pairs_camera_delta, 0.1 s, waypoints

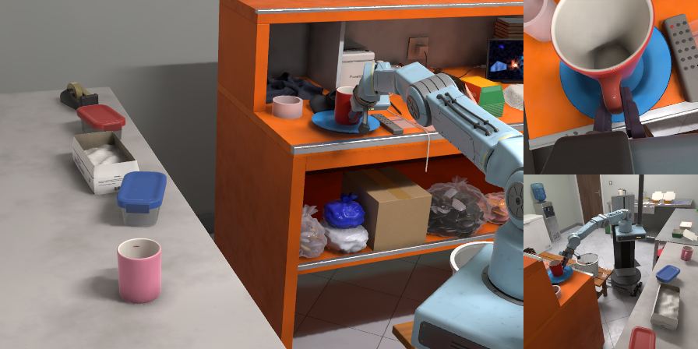R 261 -171 2078, -21 40 89, 96 -7 26, 14. Base. Camera 1601, 5 -92 -39

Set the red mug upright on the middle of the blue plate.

position x=-2 y=+3 z=+1 rotation rx=+0.3 ry=+0.0 rz=+0.0 grip=-14 | base forward=+0 left=+0 turn_left=+0.0
